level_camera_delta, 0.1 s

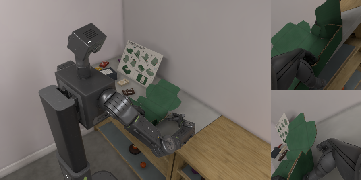R 234 998 1055, -81 27 52, 58 27 77, 81, tips 13 -7 103, 18 89 104, 4 89 105, -11 90 102, -24 88 86. L 22 1040 1086, 7 100 -2, -91 6 -42, 56, tips 13 -5 104, 18 -74 106, 3 -74 105, -10 -74 102, -24 -76 91. Base. Camera 1053, 0 59 81, 100 0 0

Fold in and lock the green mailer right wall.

R500500500500500500500t501500500i500500500m501500501r500500500l500500500 L498507500498500502496t500499501m500506501r500500500
